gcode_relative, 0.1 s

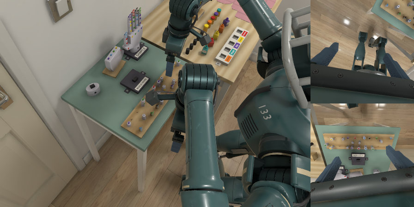R 405 -100 281, 0 0 -100, 0 100 0, 110. L 317 155 310, 0 0 -100, 0 -100 0, 110. Base. Camera 324 460 877, 12 -53 -84, -95 -31 5

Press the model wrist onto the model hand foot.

M100 (base) 13.4 15.6 0.6
